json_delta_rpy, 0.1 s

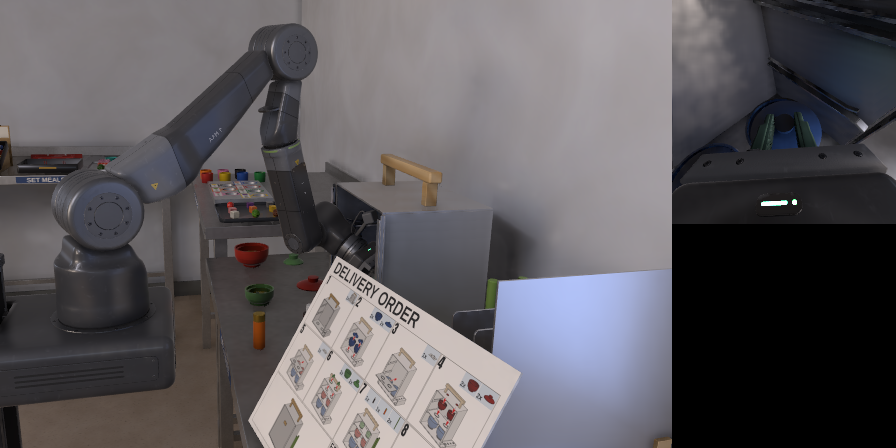R 626 62 880, 64 -54 -55, -64 -76 0, 28. Base. Camera 167 -1004 1306, 27 93 -24, 96 -28 3

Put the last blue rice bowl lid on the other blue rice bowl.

{"arm": {"position": {"x": 7.4, "y": -1.3, "z": -3.5}, "grip": 0.00}}
